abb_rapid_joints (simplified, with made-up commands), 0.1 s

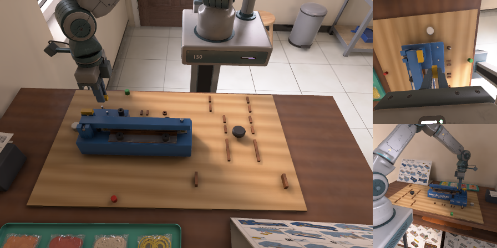R joints 18 40 -33 93 25 55 32, 477 -355 154, 0 0 -100, -100 1 0, 13. Torso joints 530. Base. Camera 978 -125 646, -63 2 -77, 0 100 3
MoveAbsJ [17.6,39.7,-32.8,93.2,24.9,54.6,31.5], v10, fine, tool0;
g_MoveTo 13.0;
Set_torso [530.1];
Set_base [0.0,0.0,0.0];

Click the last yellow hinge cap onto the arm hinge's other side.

MoveAbsJ [19.3,44.4,-32.2,82.2,25.2,60.6,34.1], v500, fine, tool0;
g_MoveTo 6.0;
